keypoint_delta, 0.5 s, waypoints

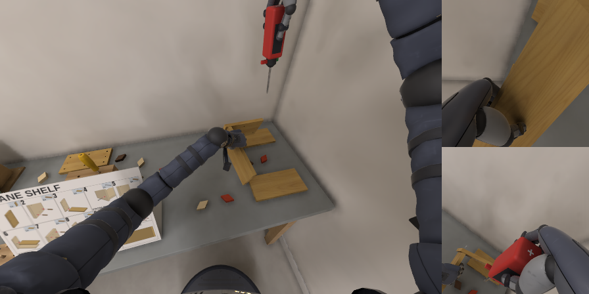R 140 95 487, 0 100 0, -30 0 95, 35, tips 17 25 124, 22 75 126, 6 75 125, -12 67 122, -28 71 109. L 58 537 504, -17 82 55, -96 -3 -27, 10, tips 15 -34 124, 18 -59 126, 4 -59 125, -13 -58 122, -26 -59 109. Base. Head 0 47. Camera 673, 0 73 68, 100 0 0

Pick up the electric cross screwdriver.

R500498498495501515504500486t506552470i497463486m499481493r500500500l500500500 L500490488513480530493478523t499466484i502520492m501506498r501506497l499502499
